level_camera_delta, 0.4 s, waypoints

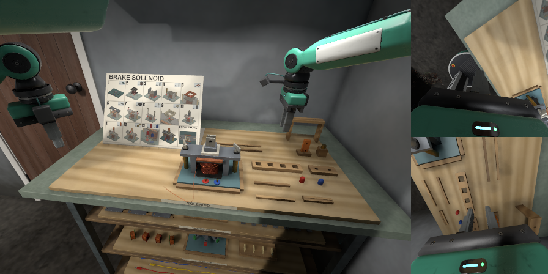R 271 289 570, -1 100 0, 13 0 99, 28. L -400 270 432, 0 100 1, 75 -1 66, 0. Base. Camera 448, 0 50 86, 100 0 0

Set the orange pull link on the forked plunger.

R588530527500501499500 L499500500500500499500 B500500500
